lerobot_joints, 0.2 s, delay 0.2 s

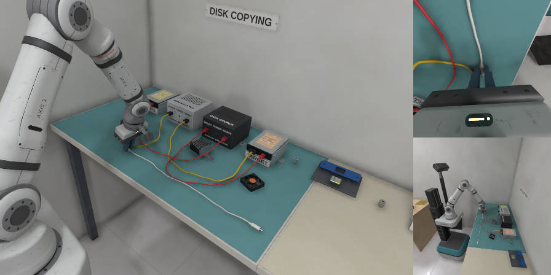R joints -21 31 117 38 32 -108, 488 241 17, -4 34 -94, -99 -11 0, 10. Torso joints 409. Base. Camera 44 -546 637, 63 56 -54, 70 -72 7
{"j1.pos": -20.8, "j2.pos": 31.3, "j3.pos": 117.0, "j4.pos": 37.9, "j5.pos": 32.3, "j6.pos": -108.2, "grip.pos": 9, "t1.pos": 409.4, "forward.pos": 0.0, "left.pos": 0.0, "turn_left.pos": 0.0}

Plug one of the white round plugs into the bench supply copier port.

{"j1.pos": -19.7, "j2.pos": 27.1, "j3.pos": 117.1, "j4.pos": 34.5, "j5.pos": 35.3, "j6.pos": -102.8, "grip.pos": 0, "t1.pos": 409.5, "forward.pos": 0.0, "left.pos": 0.0, "turn_left.pos": 0.0}
